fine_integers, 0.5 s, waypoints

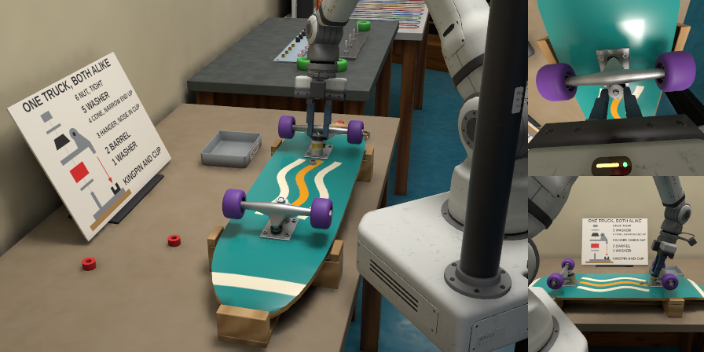R 558 58 951, -19 17 -97, -64 -77 -1, 24. Base. Camera -651 718 1489, 83 -36 -43, -41 -91 -3
55771,5787,95050,-28471,10277,3645,2414,0,0,0

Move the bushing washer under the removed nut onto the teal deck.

51092,9724,95936,-29241,10567,1004,1830,11,-2,-4
